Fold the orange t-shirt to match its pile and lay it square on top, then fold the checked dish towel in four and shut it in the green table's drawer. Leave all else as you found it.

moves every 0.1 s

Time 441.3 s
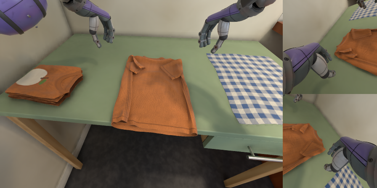C546 R559552359501600501459499591035t515522624i521572626m504572625r487573622e600527273 L464552368500600500442500418036t514479624i521428625m504428625r487427622e410528291 E506546

R500500501499500500500
R500500501
hold
Rt500499500i500501500m500501500r500501500 L500500499
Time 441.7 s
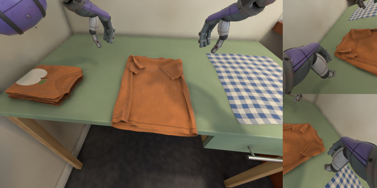C546 R559552359501600500459500591035t515522624i521572626m504572625r487573622e600527274 L464552368500600500442500419036t514479624i521428625m504428625r487427622e410528291 E506546

R497500501500498500500 L499501494500502500500
R492501502500496501500t500498500i500502500m500501500r500502500 L498502488500505500500
R486501503501495501500 L499502481500508500500
R481502504501493501500t501498500i500502500m500502500r500502500 L500503475499510500500
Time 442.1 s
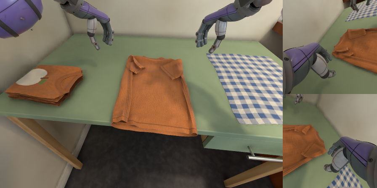C546 R556552359500600500455499589038t514520624i521574626m504573625r487574622e599528275 L464553363500600500437500423036t514479624i521428625m504428625r487427622e407529289 E506546

R478503505501492500500 L501504471499512500500e483503487
R475504506501491500500t500498500i500502500m500502500r500502500 L502505468500513500500e483502487
R472504507501491501500i500501500 L504506466500514500500e483504486
R472505507501491501500t500498500i500501500 L505507466499514500500
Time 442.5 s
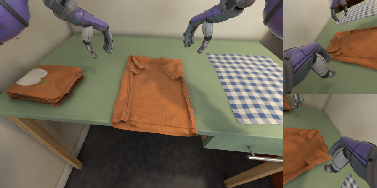C546 R546554362499600502444498583042t515518624i521576626m504576625r487576622e593529279 L465554350499600501424500435036t514479624i521428625m504428625r487427622e400530283 E506546

R471506508501492501500e482500513 L506507466499514500500
R470506508501492501500e481498513 L507507466499514500500
R468506508501492501500 L508507467500514499500
R466508509501491501500 L510509466499515499500
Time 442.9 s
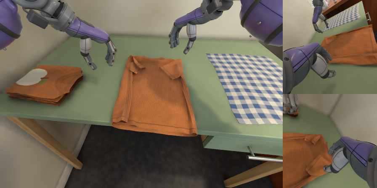C546 R533556365498600502434497575044t515517624i521576626m504576625r487577622e585529284 L468557336500600501413500452036t514479624i521428625m504428625r487427622e395533279 E506546

R464509510501491501500 L513509466499516499500
R463510511501491501500 L516509466500516499500
R462511511501491501500 L519510467500515498500
R462511511501492501500 L520512467500514498500
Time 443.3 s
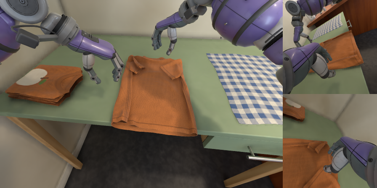C546 R518560369496600503425495566044t515517624i521576626m504576625r487577622e572531290 L475561322501600501404502472036t514479624i521428625m504428625r487427622e393535276 E506546

R464513511501494501500 L520514470500513497500
R467515510501496501500 L519515473500511497500e500506499
R471518509 L517518478500509498500
R478518507501499500500 L513519484500506498500
